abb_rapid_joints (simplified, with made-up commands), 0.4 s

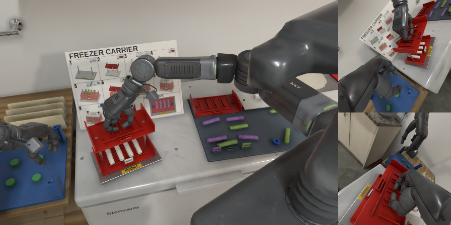R joints 86 13 -90 65 109 -56 -38, 533 61 147, -1 1 -100, 12 99 0, 3, tips 18 34 107, 19 58 108, 7 45 63, -10 43 56, -22 42 51. L joints 99 62 -102 93 107 -51 -21, 514 282 193, 0 0 -100, -68 73 -1, 31, tips 15 -24 124, 23 -70 125, 6 -70 125, -10 -40 66, -21 -39 60. Torso joints 355. Base. Camera -43 246 782, 61 -39 -69, -54 -84 0
T_ROB_R: MoveAbsJ [86.0,12.6,-90.4,65.1,109.0,-55.9,-38.0], v10, fine, tool0;
T_ROB_R: g_MoveTo 3.2;
T_ROB_R: Set_thumb [17.6,33.7,106.8];
T_ROB_R: Set_index [18.8,58.5,108.2];
T_ROB_R: Set_middle [6.7,45.3,62.7];
T_ROB_R: Set_ring [-10.1,43.2,55.6];
T_ROB_R: Set_little [-22.0,42.1,50.6];
T_ROB_L: MoveAbsJ [99.3,62.2,-101.6,93.3,106.6,-50.5,-21.3], v10, fine, tool0;
T_ROB_L: g_MoveTo 31.2;
T_ROB_L: Set_thumb [15.2,-23.9,124.0];
T_ROB_L: Set_index [23.2,-69.7,124.9];
T_ROB_L: Set_middle [6.0,-70.4,124.8];
T_ROB_L: Set_ring [-9.6,-40.4,66.3];
T_ROB_L: Set_little [-21.2,-39.4,60.1];
Set_torso [354.7];
Set_base [0.0,0.0,0.0];

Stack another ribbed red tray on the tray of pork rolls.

T_ROB_R: MoveAbsJ [84.9,11.6,-90.2,62.6,109.8,-57.2,-38.7], v30, fine, tool0;
T_ROB_R: g_MoveTo 0.0;
T_ROB_R: Set_thumb [18.4,40.5,103.6];
T_ROB_R: Set_index [19.7,52.5,104.9];
T_ROB_R: Set_middle [6.8,45.4,62.6];
T_ROB_R: Set_ring [-10.2,43.5,55.5];
T_ROB_R: Set_little [-21.7,42.1,50.5];
T_ROB_L: MoveAbsJ [99.4,62.2,-101.6,93.3,106.6,-50.5,-21.3], v10, fine, tool0;
T_ROB_L: g_MoveTo 31.5;
T_ROB_L: Set_thumb [15.4,-23.5,124.1];
T_ROB_L: Set_index [23.2,-69.9,124.9];
T_ROB_L: Set_middle [6.0,-70.5,124.9];
T_ROB_L: Set_ring [-9.6,-40.4,65.5];
T_ROB_L: Set_little [-21.0,-39.4,60.2];
Set_base [-0.1,0.2,0.0];
